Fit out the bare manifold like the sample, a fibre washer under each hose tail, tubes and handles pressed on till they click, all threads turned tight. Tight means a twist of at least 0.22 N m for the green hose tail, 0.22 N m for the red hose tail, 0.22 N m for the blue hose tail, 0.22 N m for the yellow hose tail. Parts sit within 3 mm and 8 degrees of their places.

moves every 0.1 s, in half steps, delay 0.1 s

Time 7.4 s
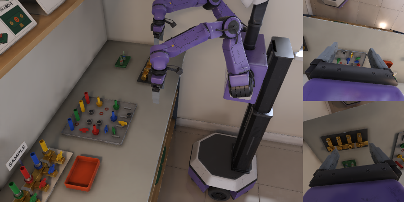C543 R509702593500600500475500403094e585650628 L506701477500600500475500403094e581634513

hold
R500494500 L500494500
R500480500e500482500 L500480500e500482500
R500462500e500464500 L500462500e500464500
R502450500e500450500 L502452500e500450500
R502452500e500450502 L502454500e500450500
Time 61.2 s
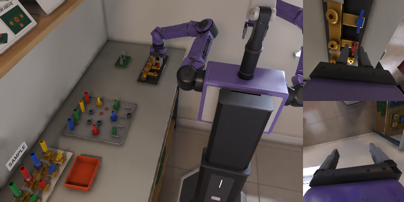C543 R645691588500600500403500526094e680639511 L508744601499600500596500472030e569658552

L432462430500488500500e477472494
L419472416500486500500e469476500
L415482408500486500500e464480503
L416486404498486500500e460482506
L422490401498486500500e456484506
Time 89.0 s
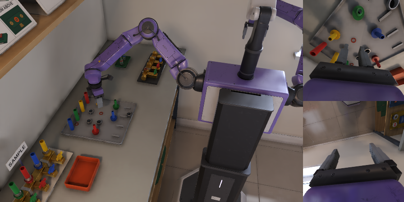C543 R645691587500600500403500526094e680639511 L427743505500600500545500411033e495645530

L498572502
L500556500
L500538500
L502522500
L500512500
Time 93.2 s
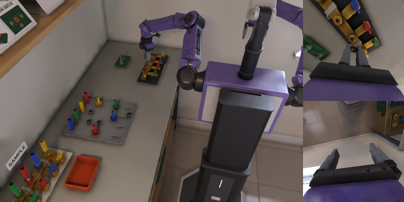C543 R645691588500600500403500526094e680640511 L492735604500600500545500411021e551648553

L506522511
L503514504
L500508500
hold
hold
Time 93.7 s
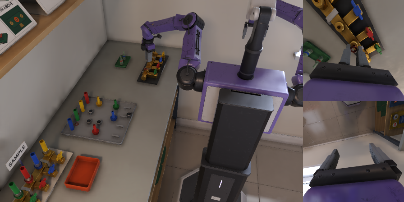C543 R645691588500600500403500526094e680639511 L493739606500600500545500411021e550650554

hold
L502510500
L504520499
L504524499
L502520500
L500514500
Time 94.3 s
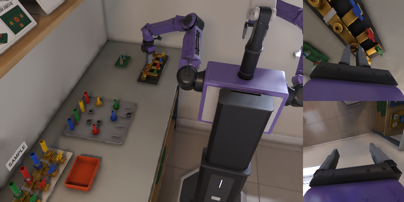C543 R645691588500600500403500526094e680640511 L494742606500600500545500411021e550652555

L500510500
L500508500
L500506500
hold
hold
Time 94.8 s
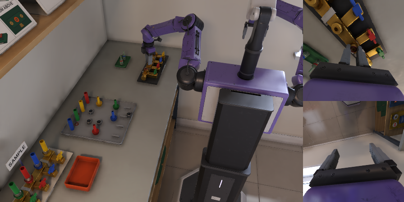C543 R645691587500600500403500526094e680639511 L494744606500600500545500411021e550653556

L500502500500500500512
hold
hold
hold
L497490496
L492472489500498500500
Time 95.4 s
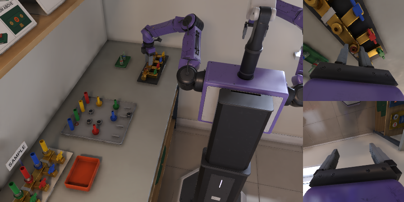C543 R645691588500600500403500526094e680640511 L494745606500600500545500411033e550653556

L478464472500494500500
L457470447500486500500e491478487
L438482422500480500500e482480489
L423488409500478500500e474480491
L420492401500476500500e464480491
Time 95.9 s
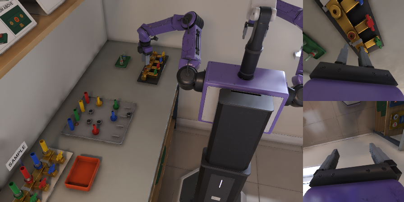C543 R645691588500600500403500526094e680640511 L487739597500600500552500414033e549648553

L418492400500474500500e460482491
L419494397498474500500e453486491
L418492400498474500500e449490491
L418494400498474500500e446492492
L418494400500476500500e441494491
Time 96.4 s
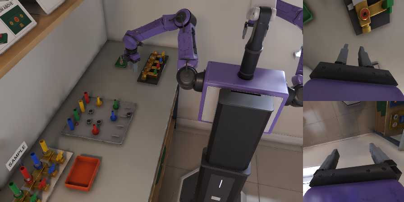C543 R645691588500600500403500526094e680640511 L467737574500600500568500427033e538644551

L420496399500476500500e437496488
L420496399500474500500e434500486
L418496400498474502500e430504485
L418496400498474502500e427508481
L418496400498476502500e424510478
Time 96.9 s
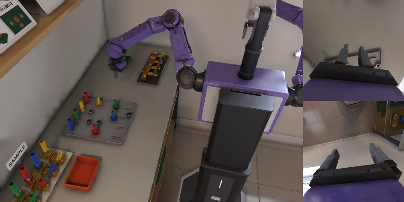C543 R645691588500600500403500526094e680639511 L448736550501600501582500443033e523643548

L418496400500474500500e423514472
L418496400500474500500e421518468
L419498397500474500500
L420498399500476502500
L420498399500476502500
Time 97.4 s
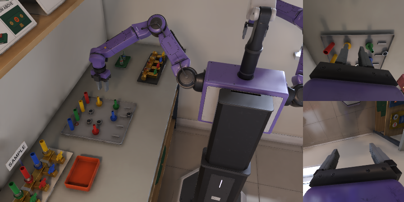C543 R645691588500600500403500526094e680640511 L429735526501600501592499461033e504647540

L418498400498474502500
L418498400498474502500
L418500402498474502500e426550441
L421502405500476502500e429556436
L428504414500478502500e438562443
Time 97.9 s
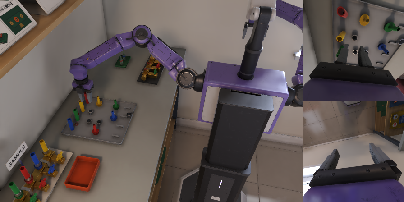C543 R645691588500600500403500526094e680640511 L410735503500600500598500481033e486654527

L439504428500482502500e450564453
L456508449498488502500e461562469
L472516469500492502500e476552482
L485518485e486536492
hold
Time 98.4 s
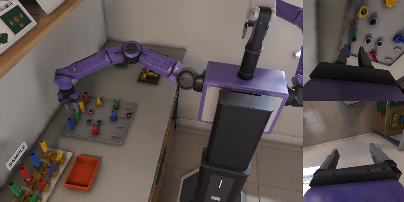C543 R645691587500600500403500526094e680639511 L397737487500600500600500494033e474669517

hold
L500500500500500500500
hold
hold
hold
L504536499
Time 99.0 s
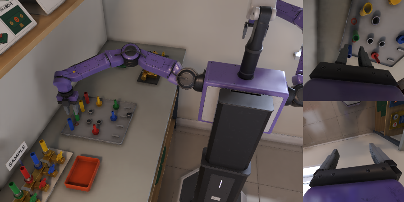C543 R645691588500600500403500526094e680639511 L396739486500600501600500495033e473671516

L506572499498498500500
L506592497
L500584498
L500564498
L500544500
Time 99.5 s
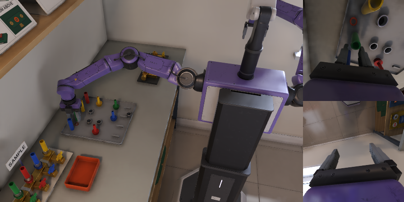C543 R645691588500600500403500526094e680639511 L397753486500600500600500496033e472676516

L500524500
L500514500
L500506500
hold
hold
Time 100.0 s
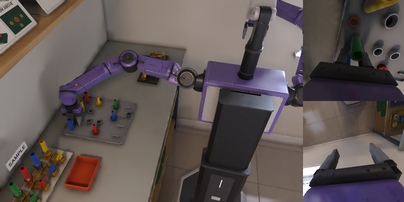C543 R645691588500600500403500526094e680639511 L397760486500600500600500496033e471679514

L500500500500500500485
hold
hold
L500500500
hold
L500500500500500500497
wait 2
L500478500
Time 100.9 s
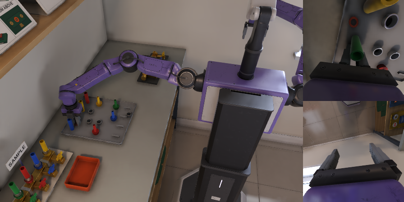C543 R645691588500600500403500526094e680639511 L397760486500600500600500496020e471679514

L500454500
L500424500
L502408500
L505386505500502500500
L513380514500504500500
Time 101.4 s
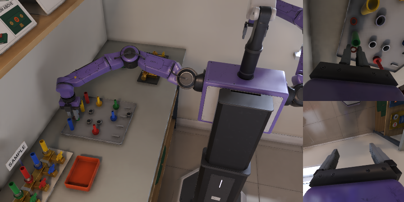C543 R645691588500600500403500526094e680639511 L397745486500600500600500496020e473674516

L538402548500510500500
L563440584500518500500
L582472610500524498500e581440592
L590488619500528498500e587454591
L590496621500528498500e592464584
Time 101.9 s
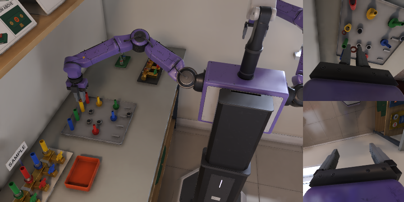C543 R645691587500600500403500526094e680639511 L408728502499600500599501484020e484659529

L590498619500528498500e596470573
L590500617500526498500e596476563
L590502617500526498500e596480555
L588502620500526498500e595484547
L588504620500526498500e595488539
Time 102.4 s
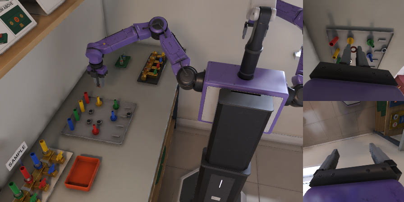C543 R645691587500600500403500526094e680639511 L429727530499600500593501463020e507652546

L588506618500526498500e594492531
L590506617502526498500e590496525
L590506617502528498500e585500520
L590508617500528498500e580502515
L588508618500526500500e575504510
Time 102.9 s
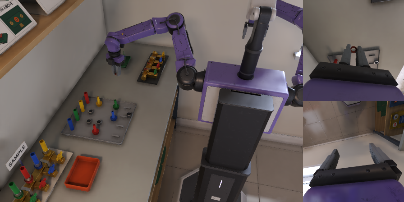C543 R645691588500600500403500526094e680639511 L450728557499600500583500444020e529650554

L588508620500526500500e569506507
L588508618502526500500e562510506
L588510618502526498500e552514506
L588510618502526498500e544516506
L588510618500526500500e538518505
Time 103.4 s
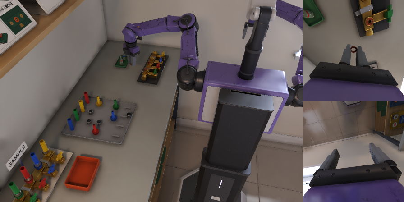C543 R645691588500600500403500526094e680639511 L470730585499600500569500427020e545653556

L585512616500526500500e530520507
L585512614502526500500e522524508
L579512605502524500500e512524510
L571512594502520500500e506526511
L557512577502516500500e498524513
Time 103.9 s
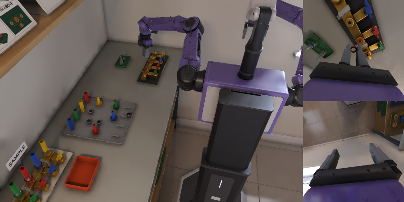C543 R645691588500600500403500526094e680640511 L490733611499600500553500415020e552658558

L544512561502514498500e496524511
L528518539e494520509
L515522524502506500500
L506520511
L503514504
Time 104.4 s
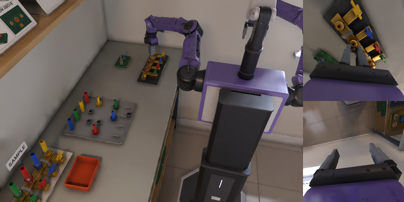C543 R645691588500600500403500526094e680639511 L498737623499600500545500411020e552663560

L500508500500500500500
hold
L500500500
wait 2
L502510500
L502522500
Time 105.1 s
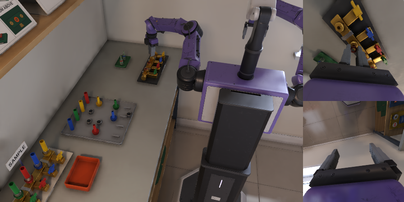C543 R645691588500600500403500526094e680639511 L498739623499600500545500411020e551664561

L502526500
L500520500
L500514500
L500510498
L500506498
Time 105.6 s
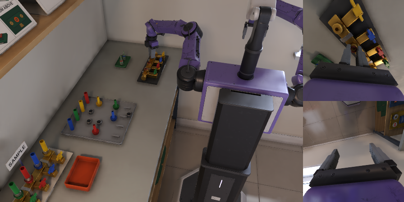C543 R645691588500600500403500526094e680639511 L499743623499600500545500411020e552666561

L500504500
L500504500
hold
hold
L500502500500500500513
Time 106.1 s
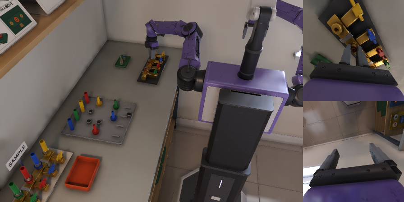C543 R645691587500600500403500526094e680639511 L499744623499600500545501411020e551666561

hold
hold
hold
L499488496
L496472489
L486464468e510474490
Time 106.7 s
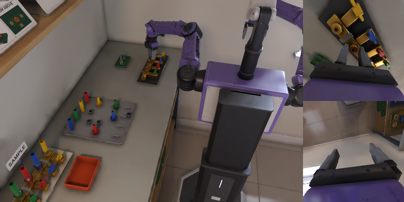C543 R645691588500600500403500526094e680639511 L498744623499600500545500411033e552666561

L470472439e516470487
L456482409e517468484
L447490392e513468483
L443492385498500500517e507470484
L442494381e500474488
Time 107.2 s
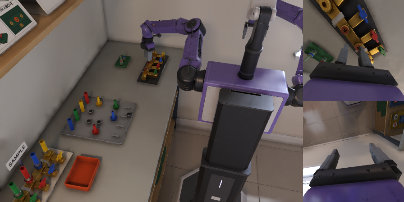C543 R645691588500600500403500526094e680640511 L491739608499600501545501411033e555659558

L442494381e492476491
L442496381e484480493
L442498381e477482494
L442500381e467484496
L443498383500498500500e461486499
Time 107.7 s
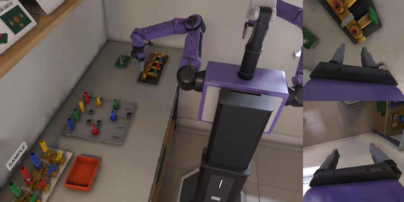C543 R645691588500600500403500526094e680640511 L478738580499600500545501411050e553653556

L443498383e455490500
L443500383e449492500
L442500381e441494499
L442502381e433496499
L442502381e426498496
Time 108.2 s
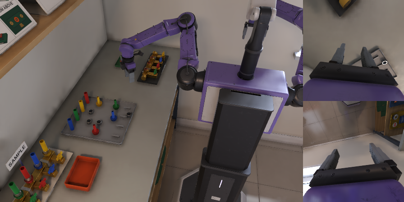C543 R645691588500600500403500526094e680640511 L464737552500600501546501411050e542650555

L443504385e421502493
L444504389e418504487
L450504400e424506486
L459506416e434508486
L470510439e449510487
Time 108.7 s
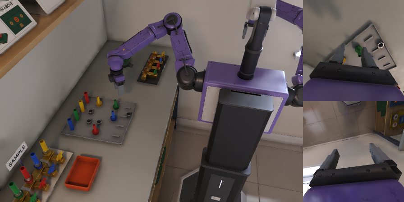C543 R645691588500600500403500526094e680640511 L451738526500600501546501411050e523650553

L480518461
L490520480
hold
hold
hold
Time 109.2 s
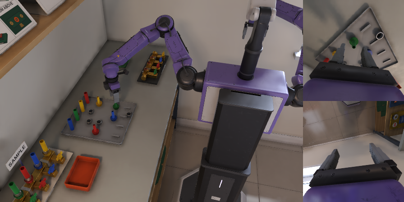C543 R645691588500600500403500526094e680640511 L447742516499600500546501411050e515652551

L502526500500500498500
L502554500
L500570500500498498500e473530505
L500566500
L500552500
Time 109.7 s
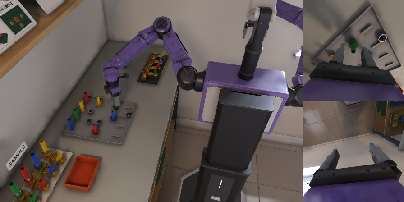C543 R645691587500600500403500526094e680640511 L447750516501600500546500411050e512655551

L502536502
L500520500
L500512500
hold
hold
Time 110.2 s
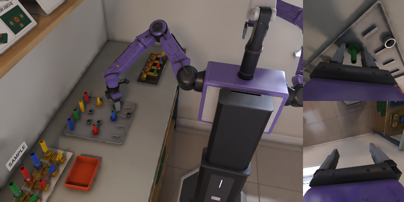C543 R645691587500600500403500526094e680640511 L447758516501600500546500411050e509658551

hold
L502500500500500500460
L502500500500500500460
L500500500500500500465
hold
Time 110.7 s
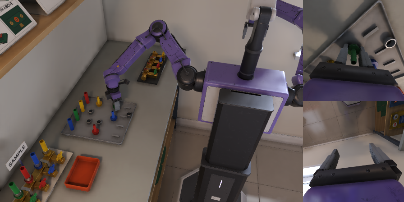C543 R645691588500600500403500526094e680640511 L447758516501600500546500411035e508658551

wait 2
L502478500
L502456502
L506432509e538474505
L512420522e550472507
L524414542e569466509
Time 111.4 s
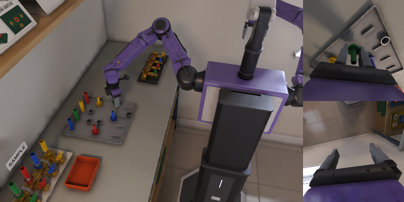C543 R645691587500600500403500526094e680640511 L447750517500600500546500411035e512656551

L536418562e583464508
L548430580e591470507
L554444591e593478505
L557458597500502498500e590484501
L558468601e583490498
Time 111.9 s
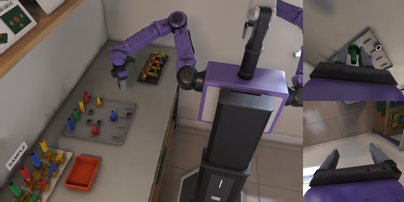C543 R645691588500600500403500526094e680639511 L457733534500600500546500411035e531649553

L558478603e577496497
L559486605e570498495
L559492607502500500500e562502494
L561494606e556504493
L561498606e548508497
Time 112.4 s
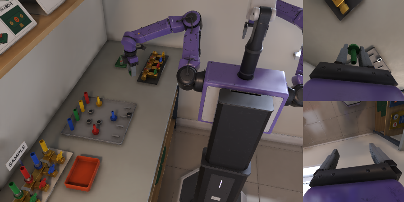C543 R645691588500600500403500526094e680640511 L471728559500600500546500411035e549648553

L559502605e540510498
L556508599502502500500e531514500
L552510592e525514501
L545512577e517514503
L536514562e511514504
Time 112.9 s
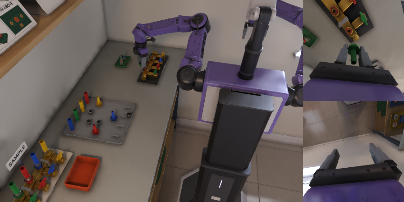C543 R645691588500600500403500526094e680640511 L484729582500600500545500411035e559651552

L522520541e505514507
L512524522
L503522507
L500516502
L500508500
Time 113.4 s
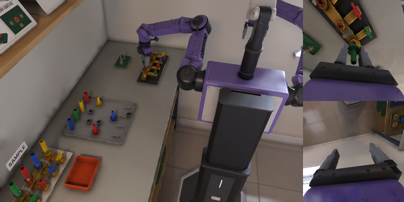C543 R645691588500600500403500526094e680639511 L488734589500600500545500411035e560654554

hold
hold
hold
L500514500
L502528500
L502534500
